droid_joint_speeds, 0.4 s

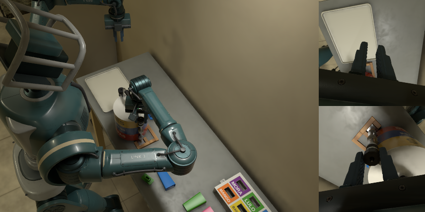R joints 88 24 -89 117 -91 91 33, 345 -35 185, 0 0 -100, -87 49 0, 26. L joints 116 72 -111 105 -81 93 103, 420 380 247, 0 0 -100, 95 -31 0, 16. Torso joints 399. Base. Camera 63 -684 1214, 29 53 -80, 90 -44 4

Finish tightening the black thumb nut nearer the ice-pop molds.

[-0.01, 0.00, 0.00, 0.00, 0.00, 0.01, 0.36, 0.86, 0.00, 0.00, 0.00, 0.00, 0.00, 0.00, 0.00, 0.85, 0.000, 0.000, 0.000, 0.000]
